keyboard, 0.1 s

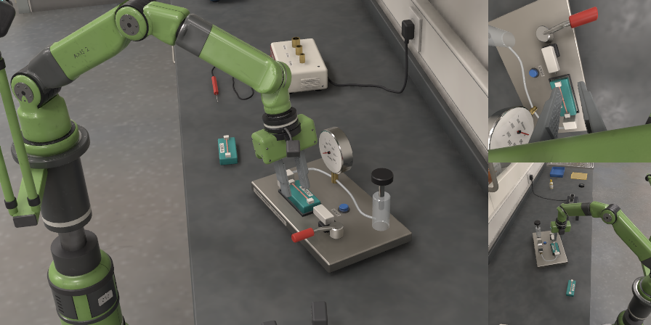R 39 860 1237, 15 98 -10, -89 9 -44, 29. Camera 941, -4 54 84, 100 7 0

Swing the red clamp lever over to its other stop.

> a4 s14 k2 l3 x29
